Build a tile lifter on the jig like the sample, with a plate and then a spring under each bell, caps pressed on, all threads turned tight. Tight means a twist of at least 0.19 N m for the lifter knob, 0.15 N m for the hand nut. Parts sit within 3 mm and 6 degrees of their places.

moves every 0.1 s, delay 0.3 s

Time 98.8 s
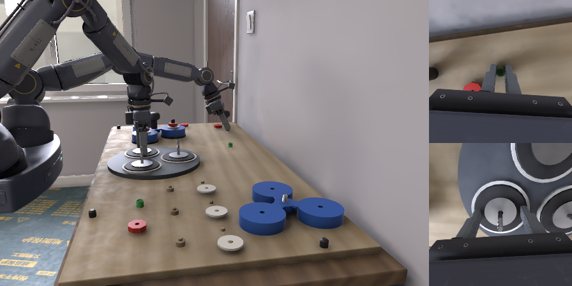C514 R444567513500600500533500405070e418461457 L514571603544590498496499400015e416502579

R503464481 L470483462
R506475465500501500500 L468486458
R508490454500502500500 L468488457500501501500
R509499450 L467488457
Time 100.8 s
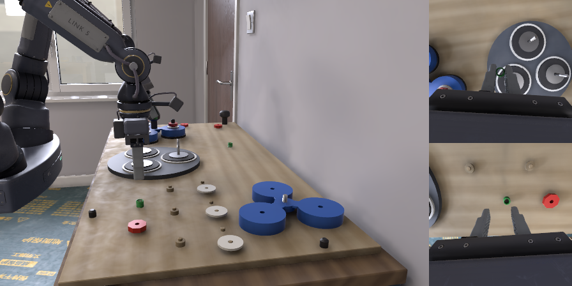C514 R460561427500600500525500403037e400453413 L451545519544590497494500400015e368443544

L495512495
L498504499
hold
hold
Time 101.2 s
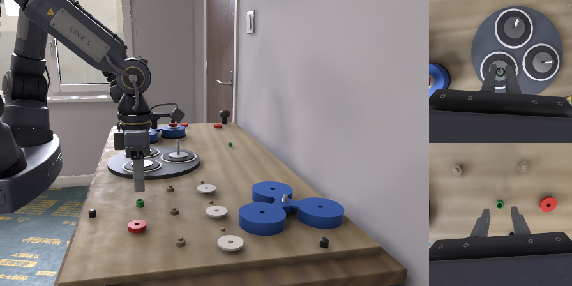C514 R460564426500600500524500403037e402454413 L446549512543590497494500400015e367443539

hold
hold
R499499502
L499500502
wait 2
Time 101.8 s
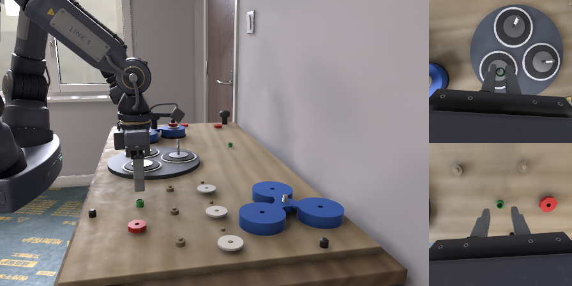C514 R460564426500600500524500403037e402454413 L445549512543590497493500400015e367443539

hold
L498503501
R499499501 L498507501
L497509500
L497509500
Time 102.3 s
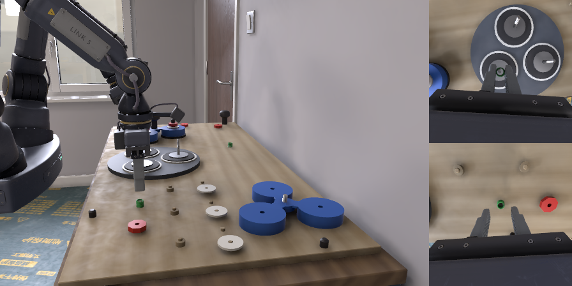C514 R460564426500600500524500403037e402454413 L445549512543590497493500400015e368443538

L498509500
L499508501
L499506501
L499505501
